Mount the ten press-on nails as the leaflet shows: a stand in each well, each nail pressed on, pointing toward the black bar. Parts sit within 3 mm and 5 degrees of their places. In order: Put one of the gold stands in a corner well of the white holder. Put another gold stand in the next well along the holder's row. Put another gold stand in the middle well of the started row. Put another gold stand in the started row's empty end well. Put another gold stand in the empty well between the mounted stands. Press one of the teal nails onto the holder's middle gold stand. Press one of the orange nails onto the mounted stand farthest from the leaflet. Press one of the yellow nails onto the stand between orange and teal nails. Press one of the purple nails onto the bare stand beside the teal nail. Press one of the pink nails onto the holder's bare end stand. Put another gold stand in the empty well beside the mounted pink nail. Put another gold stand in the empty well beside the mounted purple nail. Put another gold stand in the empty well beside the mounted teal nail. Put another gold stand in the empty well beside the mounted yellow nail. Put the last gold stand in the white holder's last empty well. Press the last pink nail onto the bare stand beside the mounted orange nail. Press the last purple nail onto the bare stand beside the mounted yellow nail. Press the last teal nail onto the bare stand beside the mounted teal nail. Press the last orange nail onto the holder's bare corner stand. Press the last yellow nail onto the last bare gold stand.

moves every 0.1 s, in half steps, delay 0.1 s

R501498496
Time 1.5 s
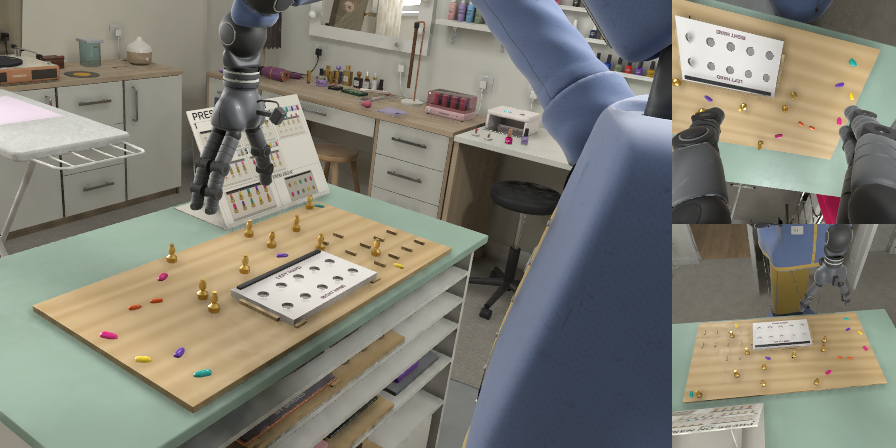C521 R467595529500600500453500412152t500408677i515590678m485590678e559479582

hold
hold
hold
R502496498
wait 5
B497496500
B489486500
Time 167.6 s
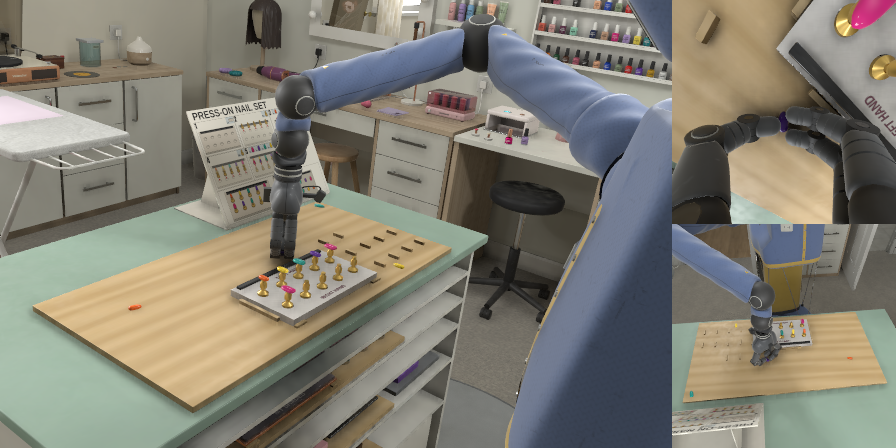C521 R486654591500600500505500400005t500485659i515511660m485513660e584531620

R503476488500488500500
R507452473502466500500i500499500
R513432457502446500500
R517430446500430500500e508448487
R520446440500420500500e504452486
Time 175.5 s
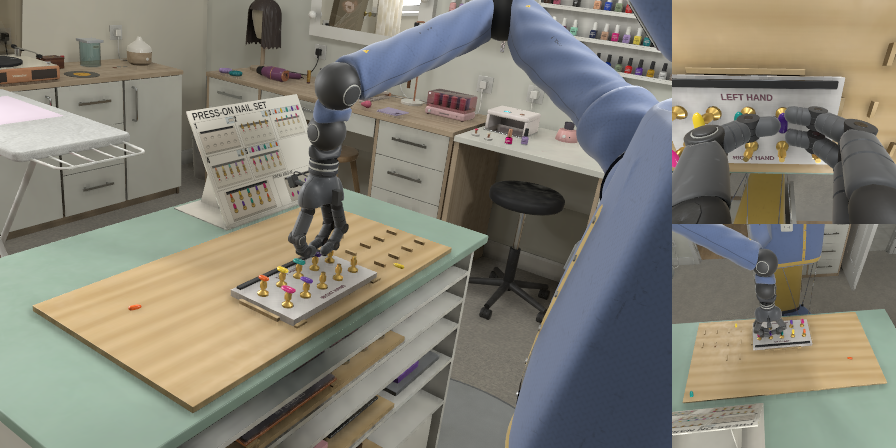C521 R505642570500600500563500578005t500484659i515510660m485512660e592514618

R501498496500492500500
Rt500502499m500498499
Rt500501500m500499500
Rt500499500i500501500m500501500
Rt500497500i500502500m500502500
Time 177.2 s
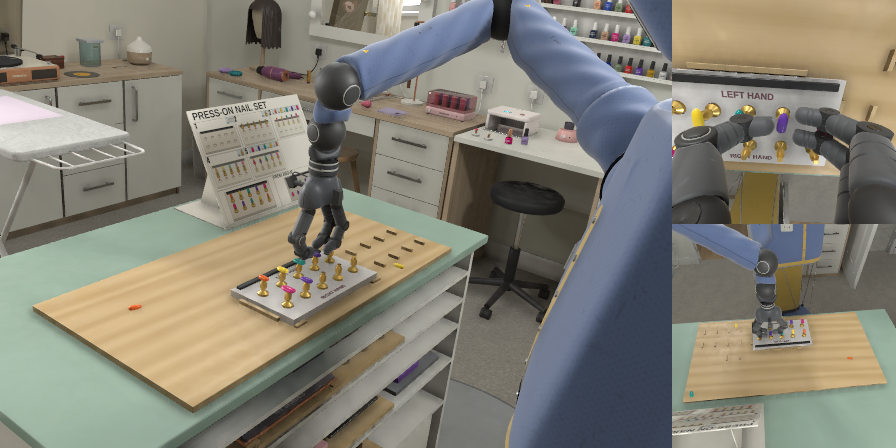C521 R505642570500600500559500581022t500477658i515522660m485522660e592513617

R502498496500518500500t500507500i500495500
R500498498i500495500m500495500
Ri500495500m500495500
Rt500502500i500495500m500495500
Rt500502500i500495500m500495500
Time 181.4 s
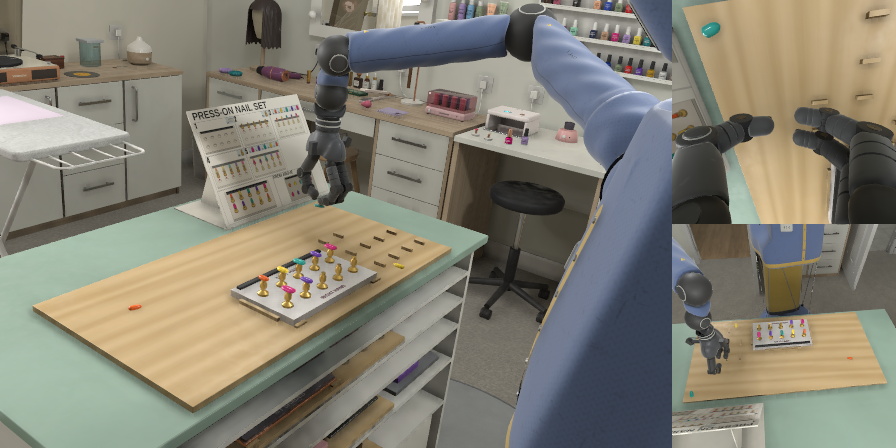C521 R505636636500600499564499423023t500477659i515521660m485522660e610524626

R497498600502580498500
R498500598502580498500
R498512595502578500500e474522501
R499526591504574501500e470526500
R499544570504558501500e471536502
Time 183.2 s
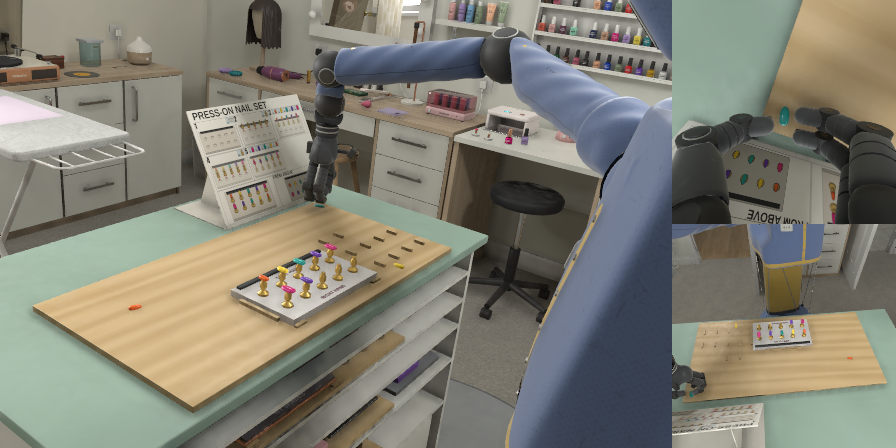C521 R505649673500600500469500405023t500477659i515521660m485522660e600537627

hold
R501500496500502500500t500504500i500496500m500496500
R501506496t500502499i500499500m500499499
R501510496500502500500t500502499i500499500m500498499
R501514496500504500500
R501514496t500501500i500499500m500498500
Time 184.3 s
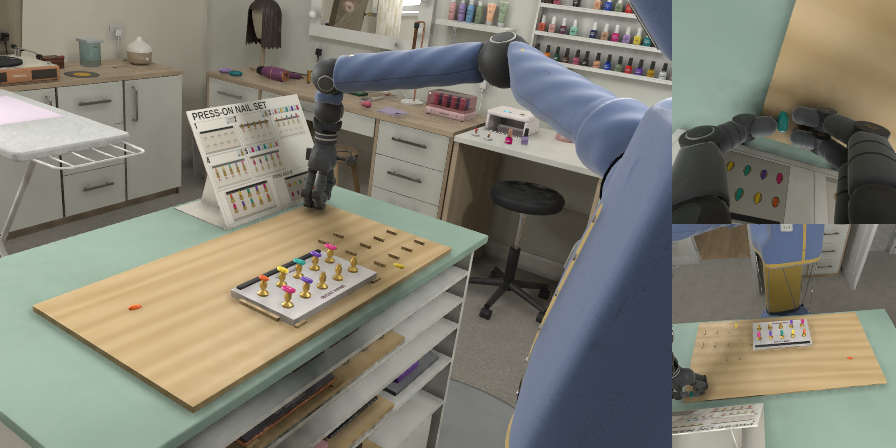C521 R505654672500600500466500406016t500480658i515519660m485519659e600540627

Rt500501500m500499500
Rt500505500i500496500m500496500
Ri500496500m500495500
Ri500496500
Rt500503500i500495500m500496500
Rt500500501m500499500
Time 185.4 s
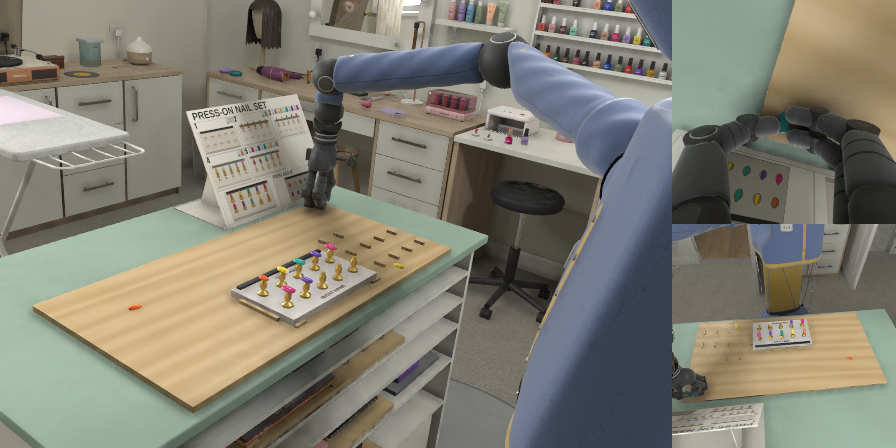C521 R505654672500600500466500406006t500484658i515512659m485514660e600540627

Ri500499500
hold
R500496498
R500494498
R500488498
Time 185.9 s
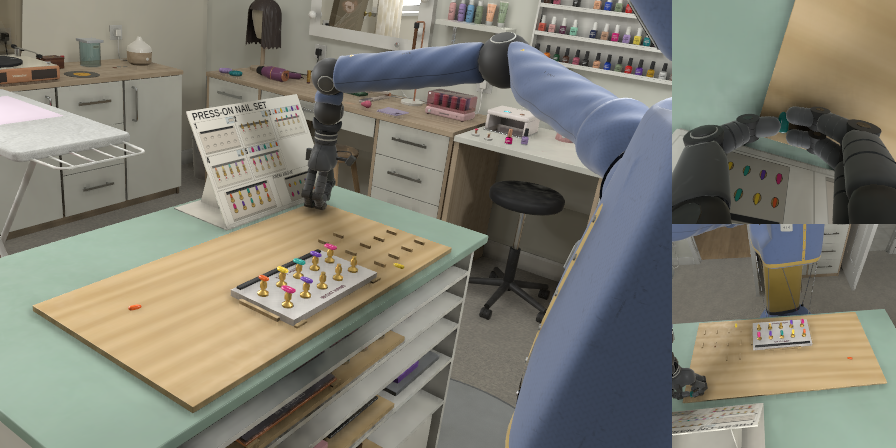C521 R505654672500600500466500406006t500484658i515512660m485514660e600540627

R501482496
R501476492502496500500
R503456476502484500500
R504434454500470500500
R506430422500450500500e529454498
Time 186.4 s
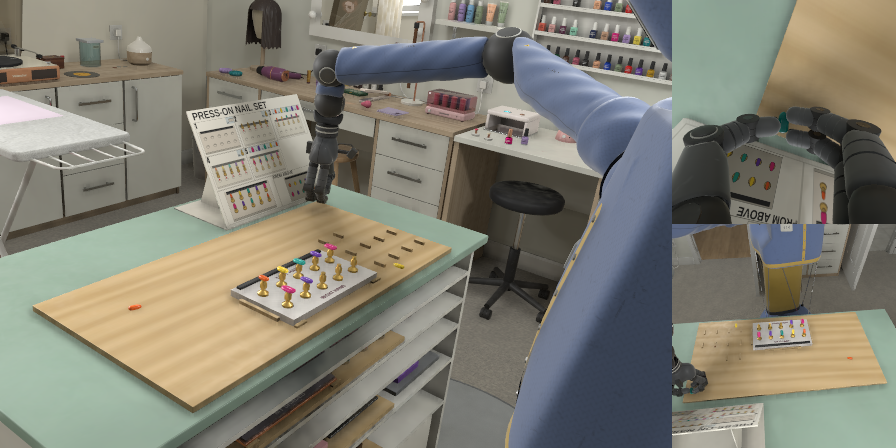C521 R505648670500600501471501404006t500484658i515512660m485514660e602537627

R507440396500432498500e531452496
R507462380500422498500e529466498
R506484374498418498500e522478499
R508498374498418500500e516482498
R508498374498418500500e510482497
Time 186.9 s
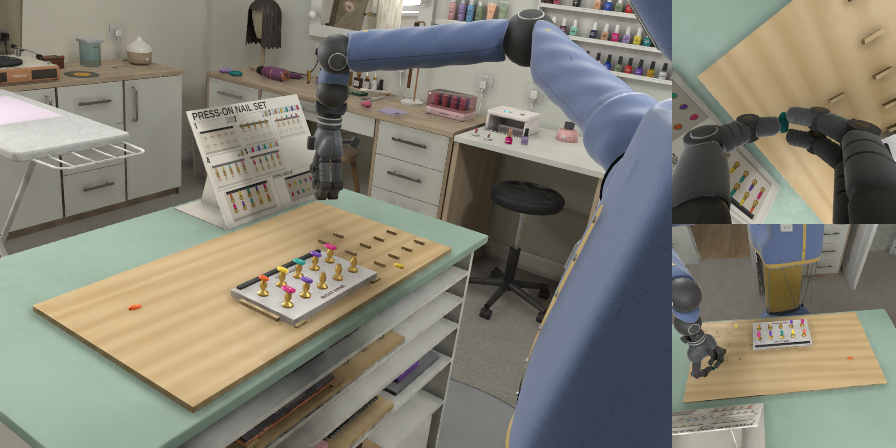C521 R506636640500600501539501408006t500484658i515512660m485514660e610527626

R508498374498418498500e501484496
R506498374498416498500e493482493
R506500372496416499500e489484493
R508500372496416499500e483480490
R508498372498418500500
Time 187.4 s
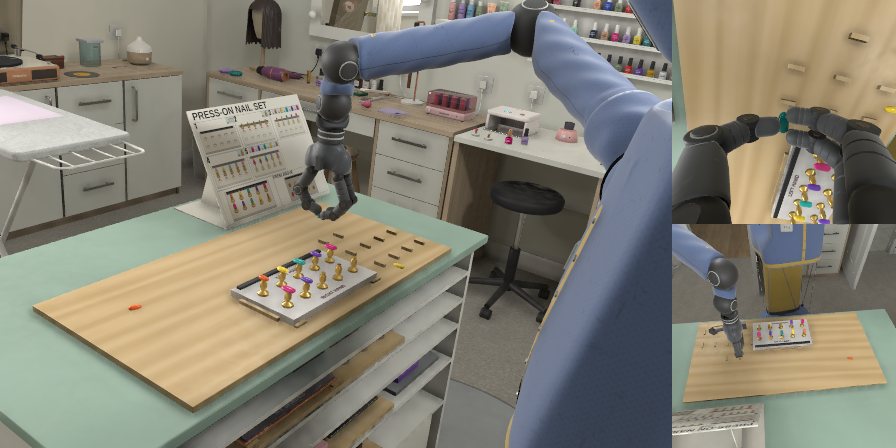C521 R507636607500600501592501462006t500484658i515512660m485514660e610521625

R506498372498418498500
R506500374498418498500
R506500372498416498500e454476480
R508500372498416500500e449474475
R508500376498420500500e443476473
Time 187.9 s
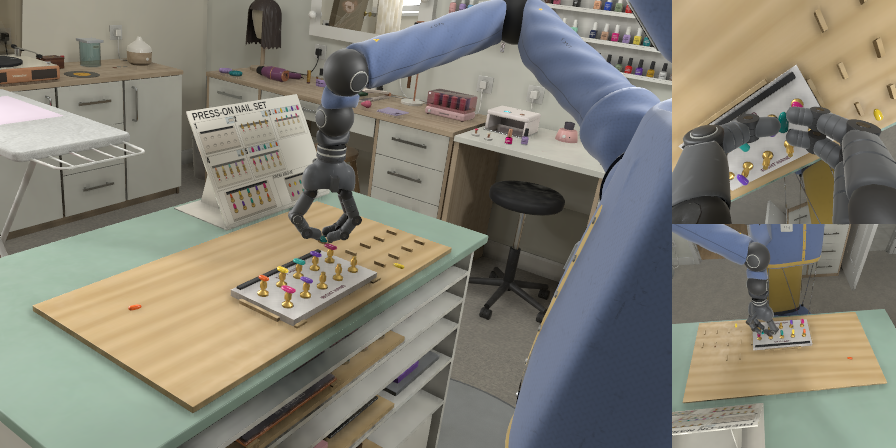C521 R508636574500600501593499537006t500484658i515512660m485514660e600515620

R506506388496428498500e441482472
R506512404496438498500
R504518434498458500500
R502518466498480500500
R502512488498492500500
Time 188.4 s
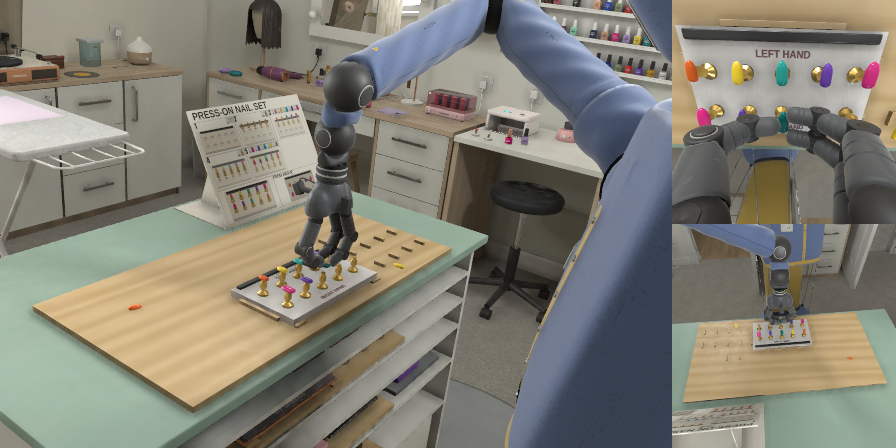C521 R509639550501600501560499580006t500484658i515512660m485514660e585510614

hold
hold
hold
R500500498t500502499i500498499m500498499
R502502498t500503499
R502504500m500497499
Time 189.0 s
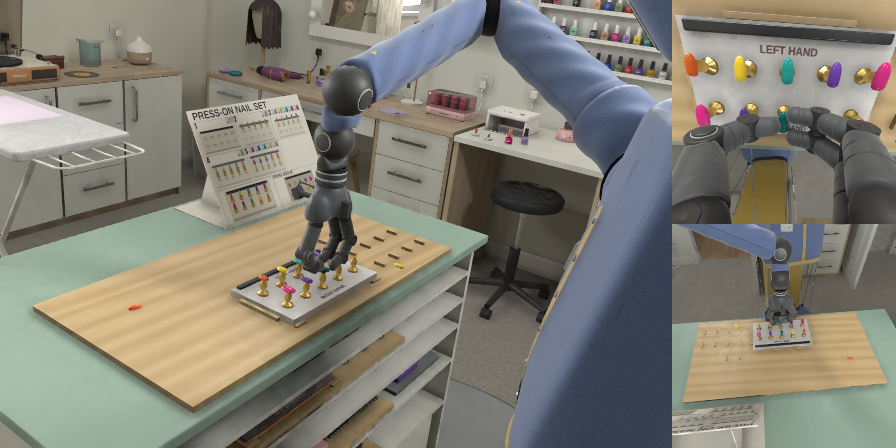C521 R509640549501600500559500581006t500484658i515512660m485514660e584512614

R502504498
R500504498
R500504498
hold
R502502498
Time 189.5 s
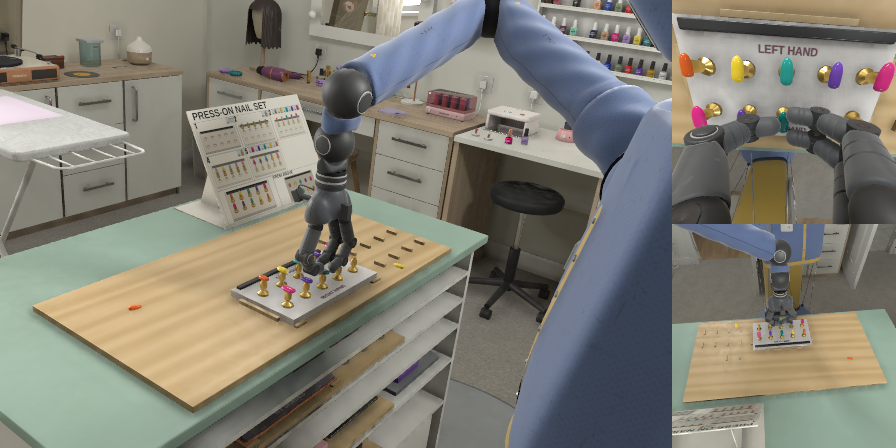C521 R509642550501600500559500581006t500484659i515512659m485513660e584513614

hold
hold
R500498498
hold
hold
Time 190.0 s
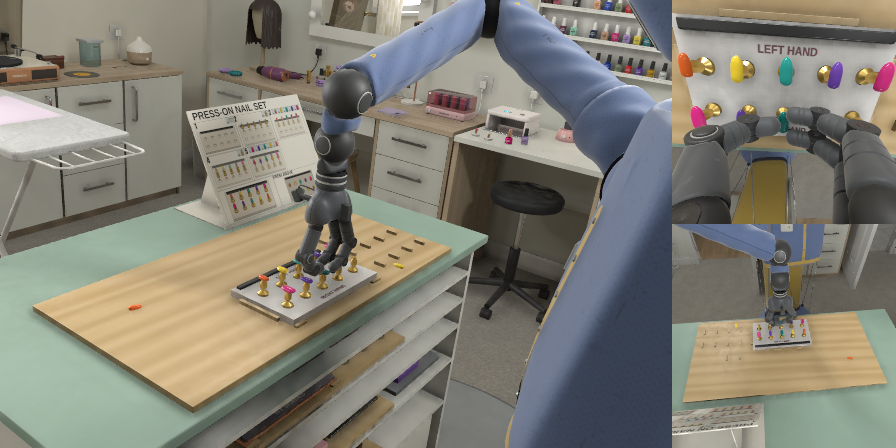C521 R509642550501600500559500581006t500484659i515512659m485513660e584513614

hold
Rt500502499m500498499
Rt500501500i500499500m500499500
Rt500499500i500501500m500501500
Rt500497500i500503500m500503500
Rt500496500i500504500m500504500
Ri500505500m500504500
Ri500504500
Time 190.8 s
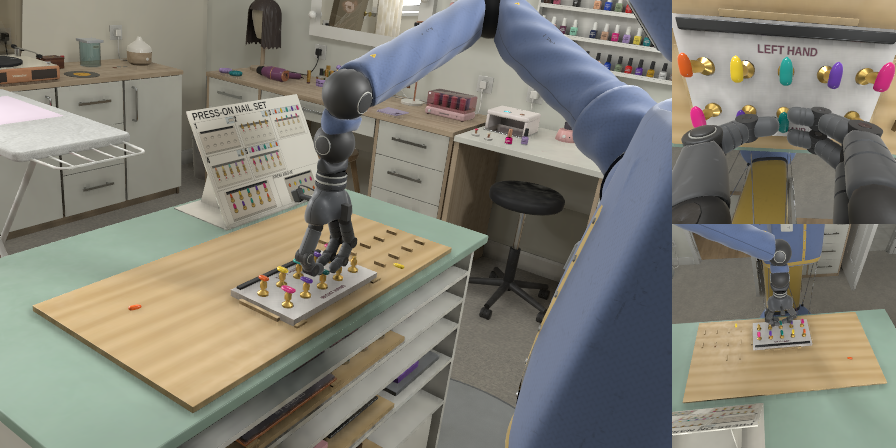C521 R509642550501600500559500581010t500482659i515514660m485516660e584513614

hold
R500496498t500497500i500505501m500504500
R501488496t500496500
R495480493500506502500t500497500i500504500
R477472487500518502500i500502500
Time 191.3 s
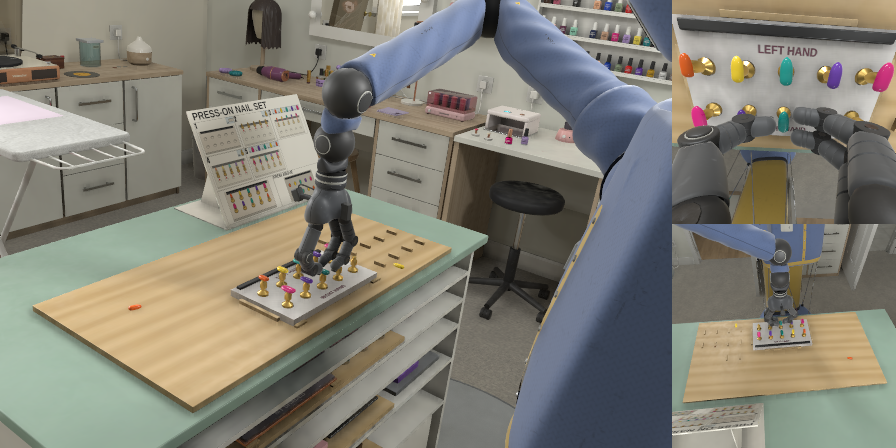C521 R509641550501600500559500581019t500478659i515520660m485520660e584512614

R452470480500532500500
R420478466500550498500
R395492456500568500500e406500450
R381498451502576500500e396506443
R377498450502580500500e397514439
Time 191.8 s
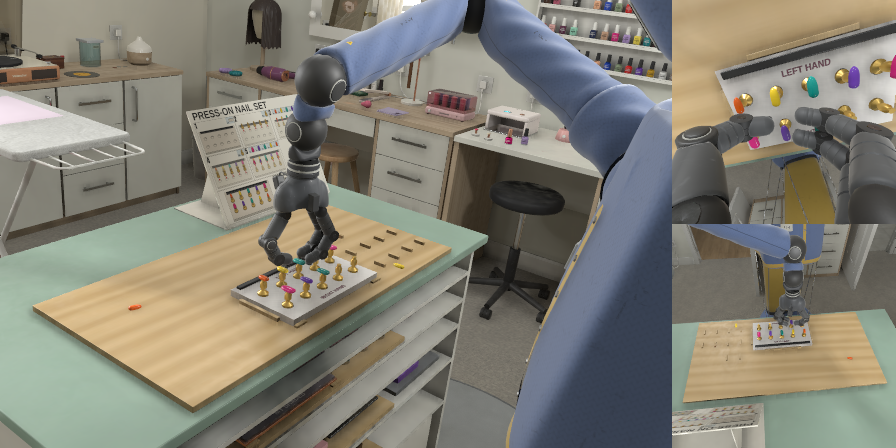C521 R496636545501600499581500559022t500477659i515522660m485522660e571511607

R377498450500580502500e401522437
R375498450500582502500e405526436
R375498450502582502500e406530432
R375498450502582502500e407532424
R375498450502580502500e413508408
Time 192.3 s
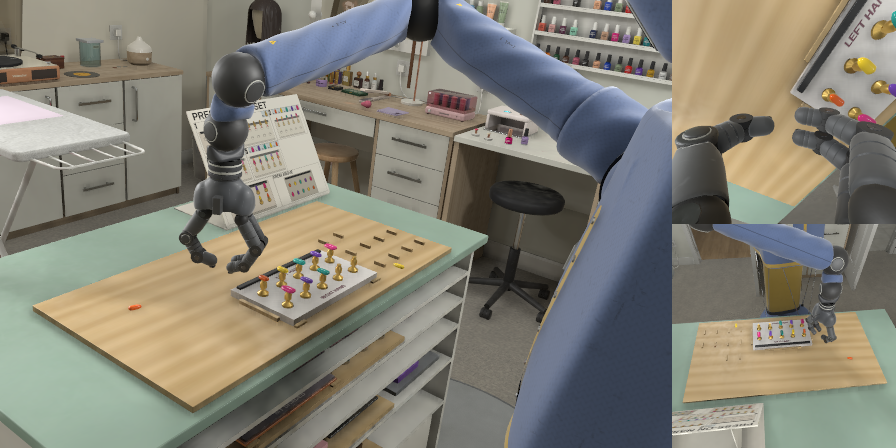C521 R462636533501600500599499487022t500477659i515522660m485522660e543516589

R381502453502578502500e418506403
R393510456501570504500e426526416
R413526467501558504500e440546436
R446546481501536504500e458552462
R475556491502518502500e476546483
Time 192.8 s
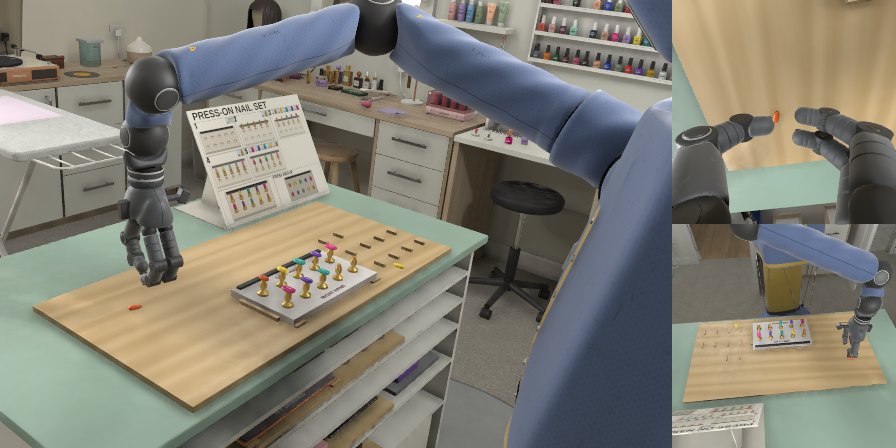C521 R428639520501600500564499423022t500477659i515522660m485522660e521523567

R494544501e489528495
R502524502e496518501
R502506502e499510504
R502502500500500502500e500506502
hold
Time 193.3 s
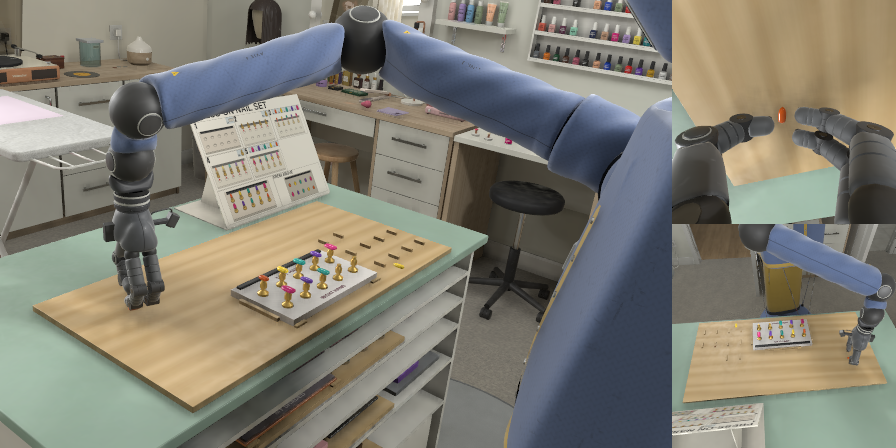C521 R424649519501600501557500418022t500477659i515522660m485522660e517530564

hold
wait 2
R504498502
R505498505
hold
hold
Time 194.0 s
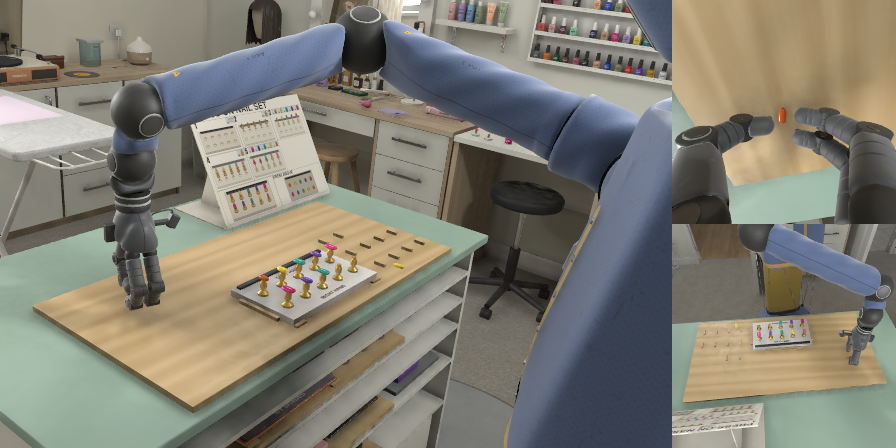C521 R424649519500600501557500418022t500477659i515522660m485522660e518530565

hold
R502502500500498500500t500502500m500499500
R504506501500494500500t500503499i500498499m500498499
R504512501500494500500t500504500i500497500m500496500
R504516501500496500500t500501500i500499500m500499500
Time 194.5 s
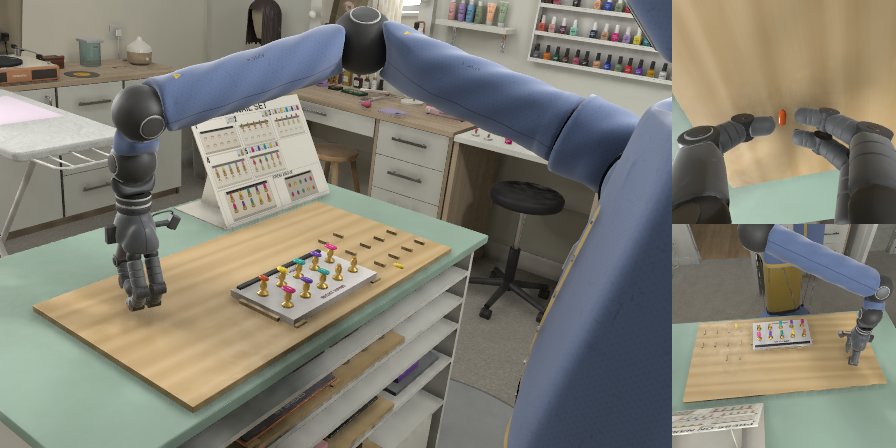C521 R425650519500600501560500420019t500479658i515521660m485521660e518530565

R502516500t500501500i500499500m500499500
R502512500t500499500
R502506500t500501499i500499499m500498499
R502502500t500502500i500497500m500498500
Rt500501500i500499500m500499500
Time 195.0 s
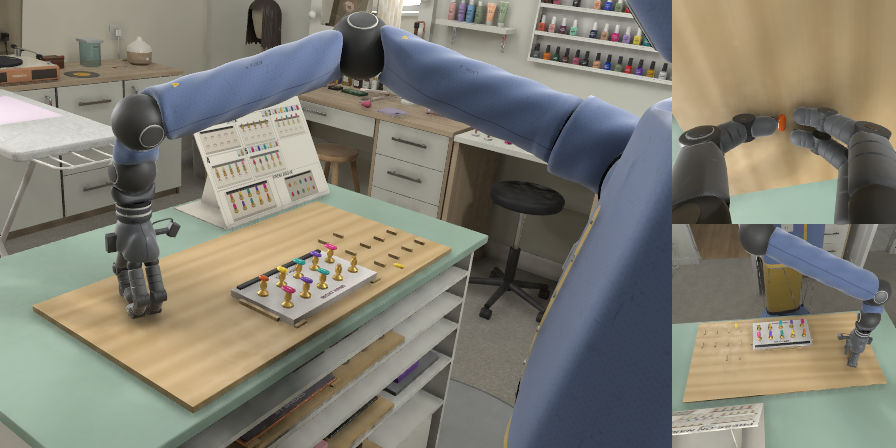C521 R425654519501600501561500420017t500480658i515520660m485519660e517533565

Rt500502501i500498501m500497501
Rt500504500i500496500m500495500
Rt500504500i500495500m500495500
Rt500504500i500495500m500495500
Rt500504500i500495500m500495500
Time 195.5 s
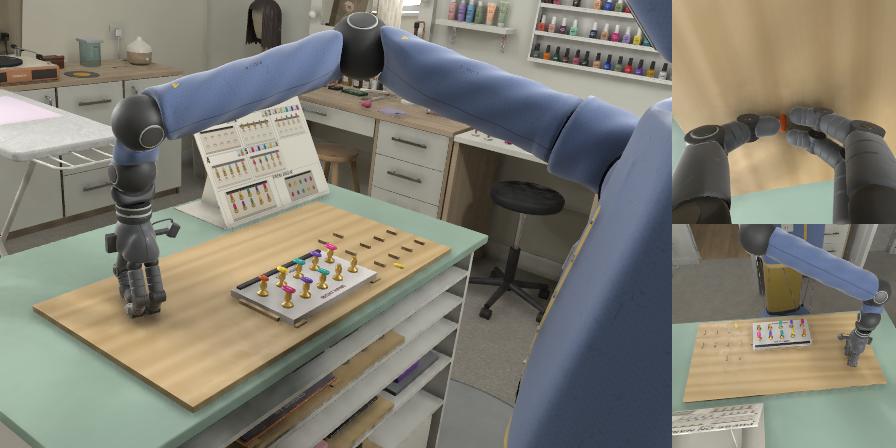C521 R425654519500600501560500420007t500485658i515514660m485513660e517533565

Ri500495500m500495500
Rt500499500i500495500m500500499
Rt500500499i500501500m500498499
Rt500502498i500500499m500497498
Rm500498499
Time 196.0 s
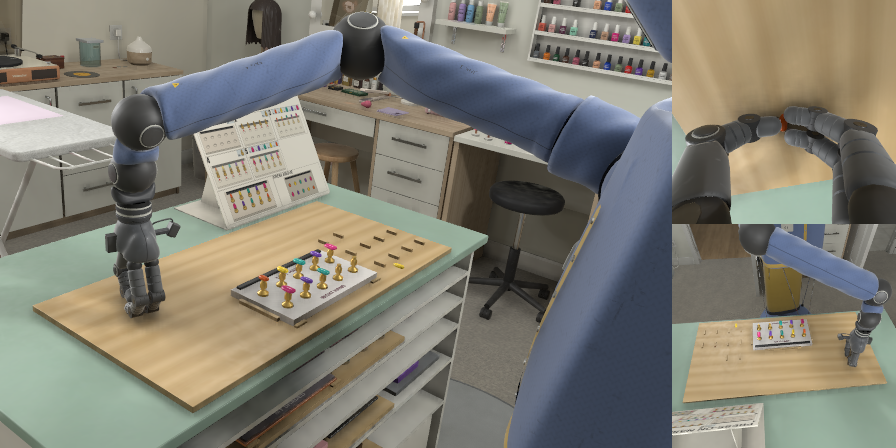C521 R425654519500600501560500420003t500485659i515509660m485512660e517533565

hold
hold
R502496502t500502499
R504490502
R504484501
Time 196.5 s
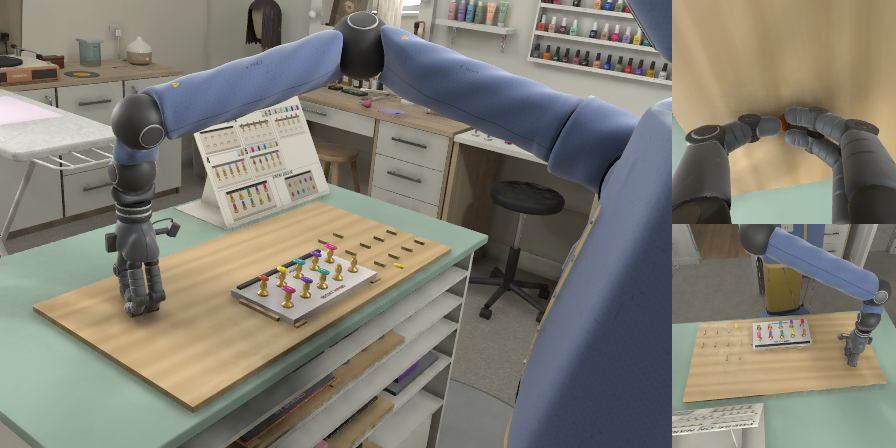C521 R425654519500600501560500420003t500486659i515510659m485512660e517533565

R508476503500496502500
R525456511500488500500
R545436524500476500500
R575430542500460500500e561436558
R602440557498448500500e581432575
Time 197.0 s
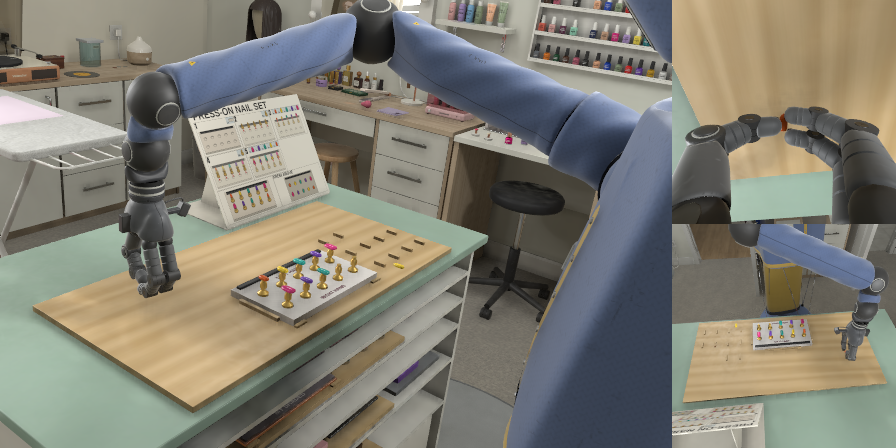C521 R431643523500600501571501429003t500486659i515510659m485512660e522525570

R615462565498440498500
R622484568500436498500
R623496566500436498500
R621500566498436498500e597474575
R621500566498436498500e598476567
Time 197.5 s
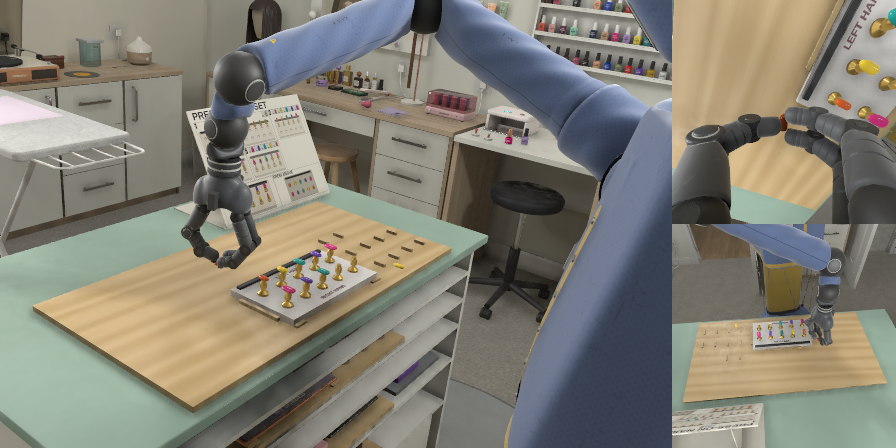C521 R459636537499600501596502473003t500486659i515510659m485512660e547512591

R622500568500434498500e603480565
R622498568500434498500e605484560
R623500566501436496500e608488556
R623500566501436496500e612494553
R619500563500436498500e617498551
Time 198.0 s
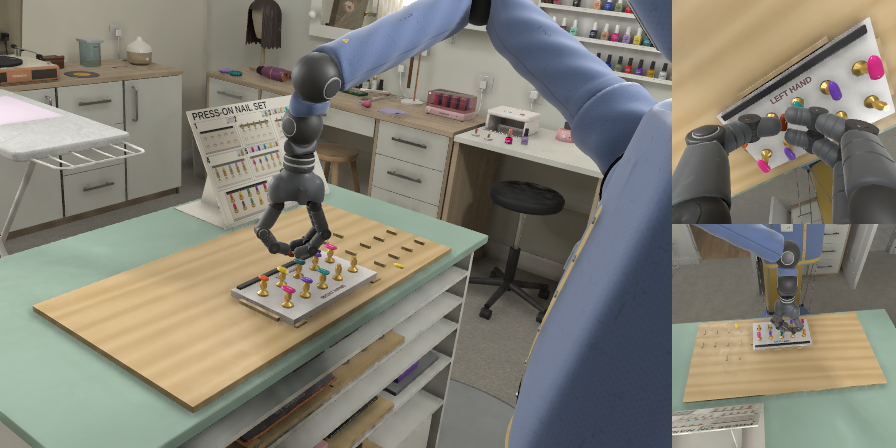C521 R496636556499600500593501538003t500486659i515510659m485512660e577506608

R617498563500438498500e619502545
R610500558502442498500
R585506545502454498500e590530536
R559510530501470496500e560544532
R530516516501484496500e526536519
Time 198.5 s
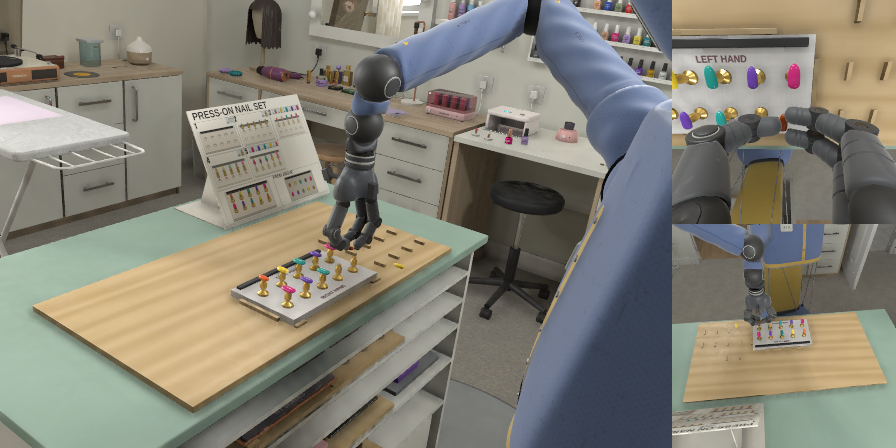C521 R522637570499600500564501577003t500486659i515510659m485512660e609510620

R510520503
R500512498
hold
hold
hold
hold
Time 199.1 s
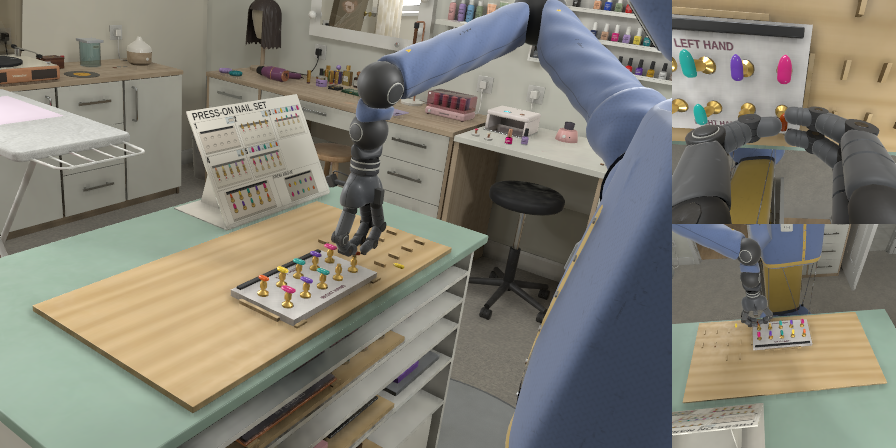C521 R526640572501600500559500581003t500486659i515510659m485512660e612515623

hold
R499500496
R497500496
R499498496
hold
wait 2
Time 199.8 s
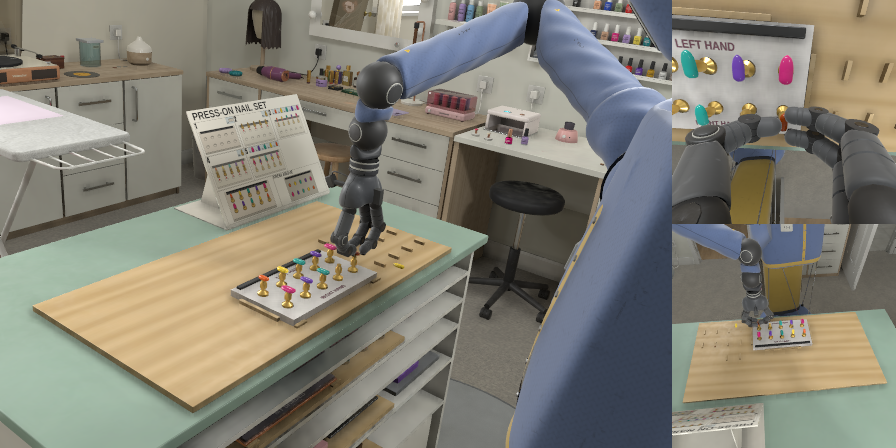C521 R525640571501600500559500581003t500486659i515510659m485512660e611515623

R500498498500508500500t500503499i500499500m500497499
R501498496500514500500
R501500496500512500500
R500504498t500503498m500495498
R500504498i500499500
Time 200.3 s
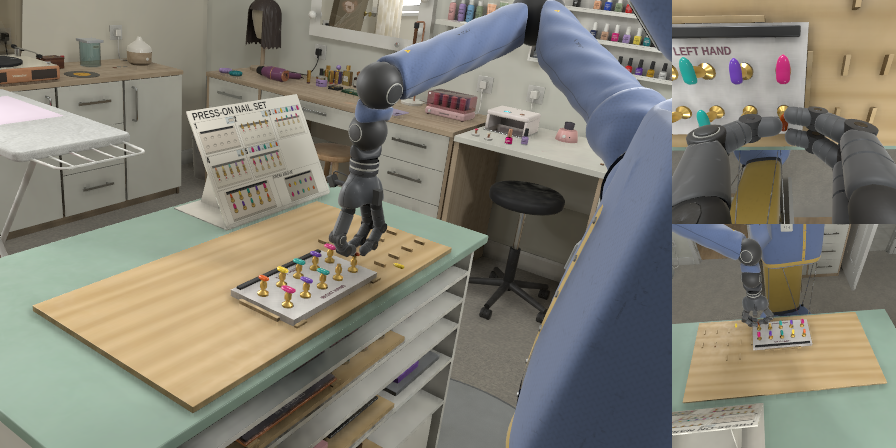C521 R525640571501600500565500576002t500486659i515509659m485512661e611515623

R500504498
R500504498
R500504498
hold
hold
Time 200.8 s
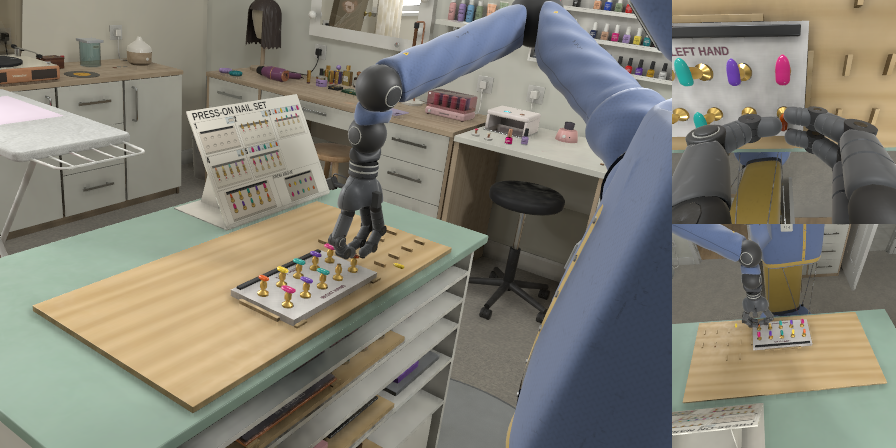C521 R525642571501600500565500576002t500486659i515509659m485512661e611516623

Rt500503499m500496498
Rt500501499m500499499
Rt500499500i500501500m500501500
Rt500498500i500502500m500502500
Rt500496500i500504500m500504500
Rt500495500i500505500m500505500
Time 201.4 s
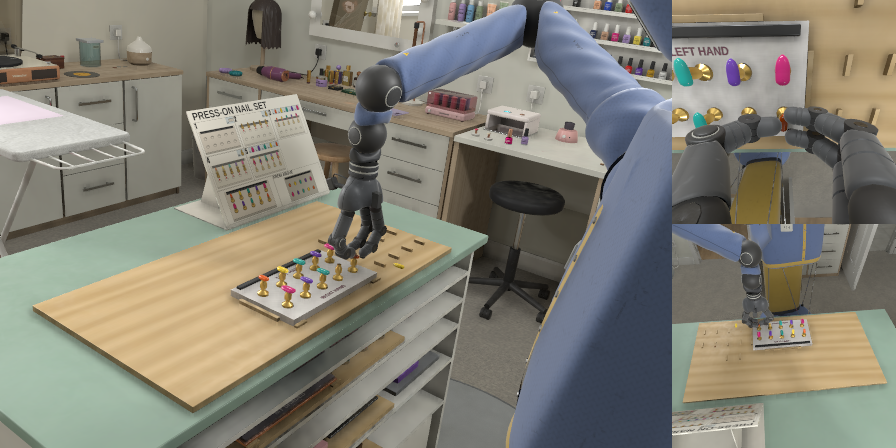C521 R525642571501600500565500576003t500485659i515509659m485513661e610516623

Rt500492500i500511501m500509500
Rt500494500
hold
Rt500499500m500501499
hold
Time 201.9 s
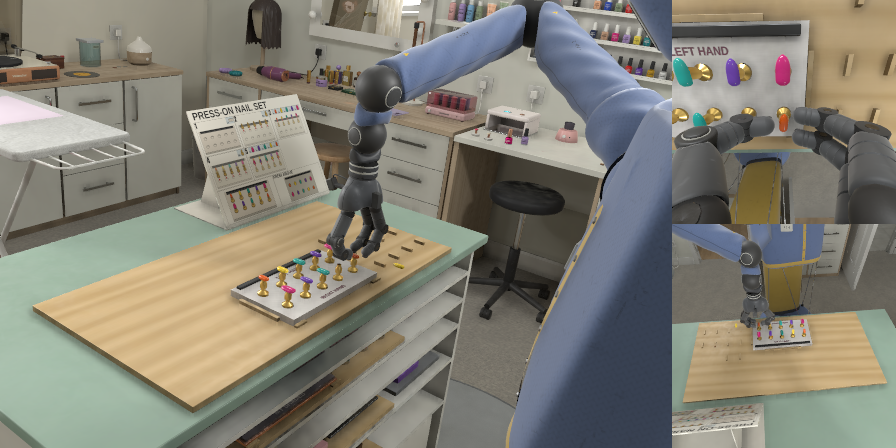C521 R525642571501600500565500576022t500477659i515520660m485522661e610516623

hold
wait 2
R502488498t500493500i500507500m500507500
R506476501t500488501i500512500m500511500
R524468515502498498500
R546472532506496497500t500494501e546486502
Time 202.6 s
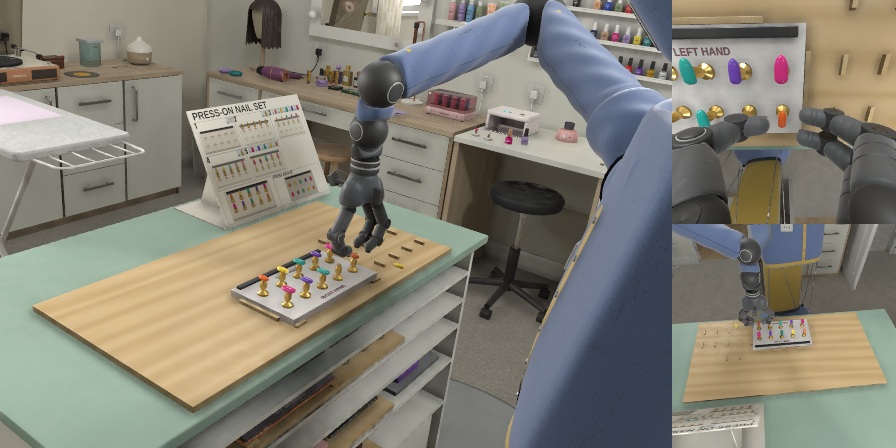C521 R526640572501600500565500576033t500471659i515526660m485526660e612515623

R572490551509494493500t500498500m500503500e563496508
R590510566511492491500t500500499e575516514
R594540568511492491500e572534517
R583556561511494491500
R554548539509496493500
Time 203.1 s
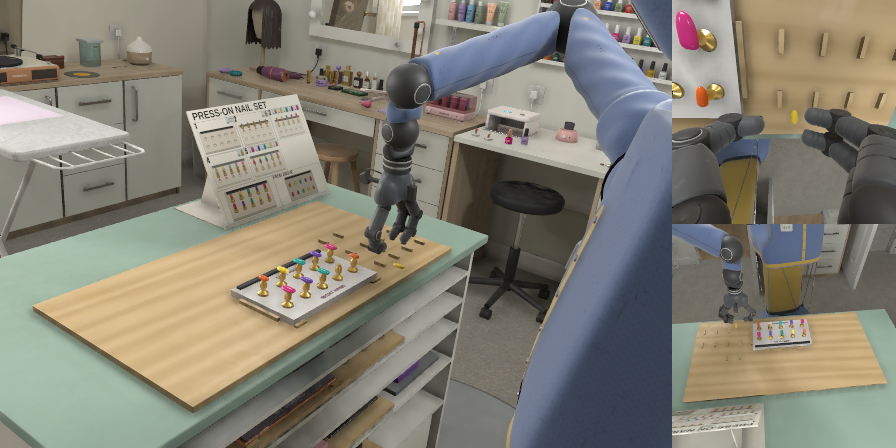C521 R545641586505600507560491580045t500465659i515533660m485533660e630518626

R528530520
R511514505
R502504500502500498500
hold
hold
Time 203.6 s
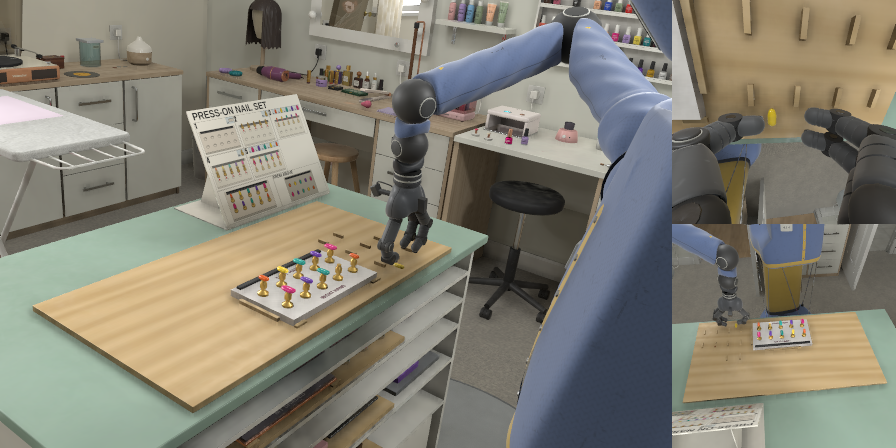C521 R553648592509599511558486580045t500465659i515533660m485533660e635523628

R500500498
R502502498
R502504496
R501508496
R500510498
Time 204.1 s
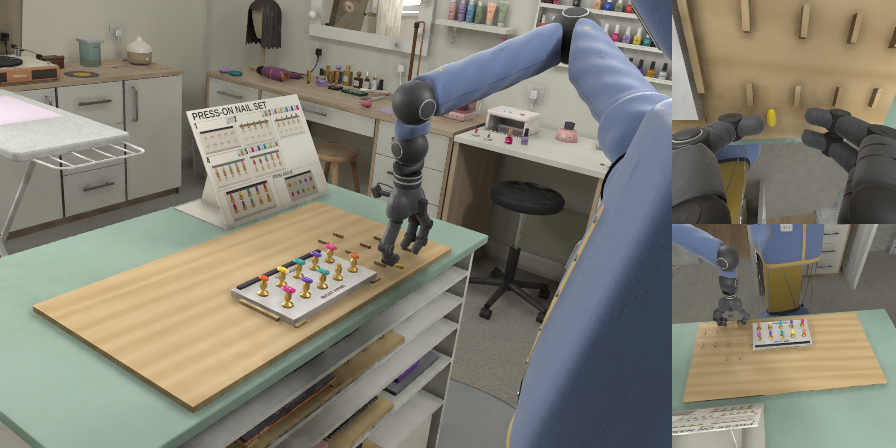C521 R554649592509599511558486580045t500465659i515533660m485533660e634524628

R500510498
R500508498
R500508498
hold
R502502500
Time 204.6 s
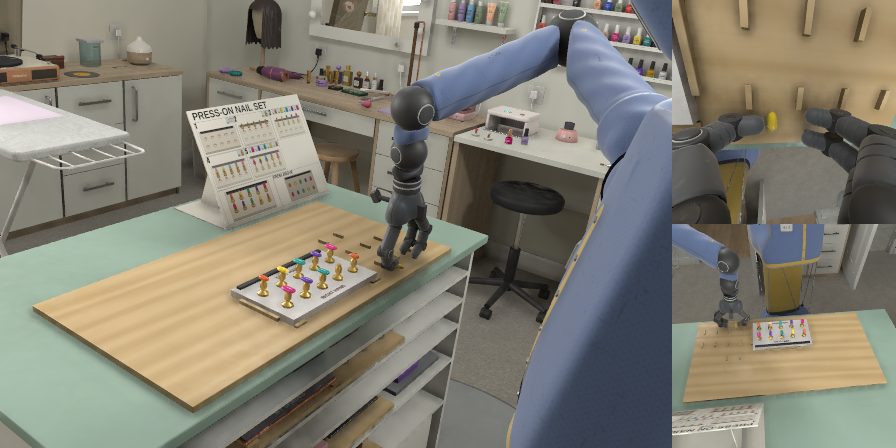C521 R554652591509599511558486580045t500465659i515533660m485533660e633525628

R504500502
R507500507
R507498509
R507498507
R507498507
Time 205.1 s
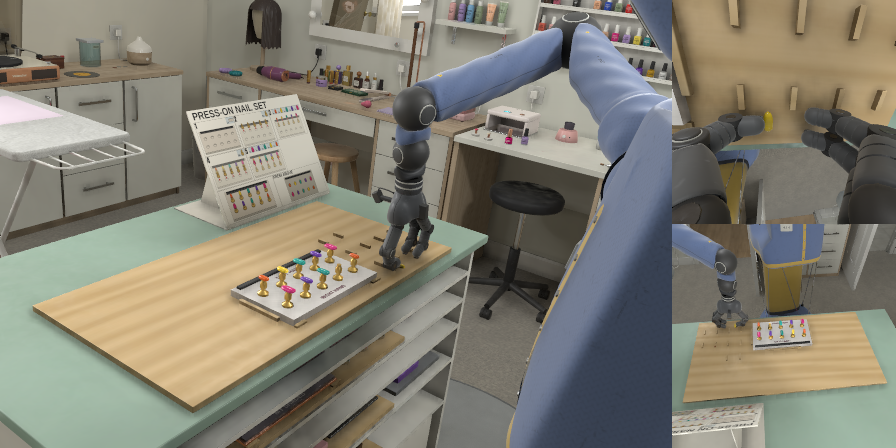C521 R555652593509599511558486580045t500465659i515533660m485533660e636526628

R507498507
R505498507
R505498507e512498500
R505500509
R507498509
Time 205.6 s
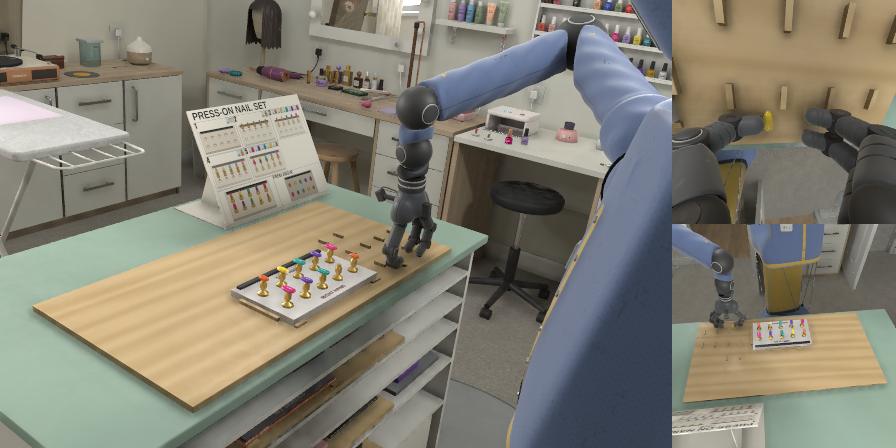C521 R557652596509599511558486580045t500465659i515533660m485533660e639527628

R507498507
R503498504
hold
R498498498
R497496494
